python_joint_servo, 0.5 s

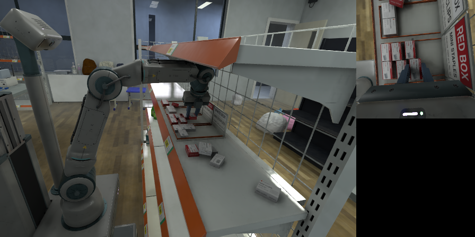R joints -12 14 -4 76 23 87 -83, 533 159 998, 0 38 -92, 100 0 0, 30. Torso joints 257. Base. Camera 291 -560 1280, 22 90 -38, 98 -21 5
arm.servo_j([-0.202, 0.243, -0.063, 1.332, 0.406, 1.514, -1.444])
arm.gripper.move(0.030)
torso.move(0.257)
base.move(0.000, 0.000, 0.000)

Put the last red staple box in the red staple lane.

arm.servo_j([-0.204, 0.241, -0.060, 1.373, 0.398, 1.476, -1.464])
arm.gripper.move(0.022)
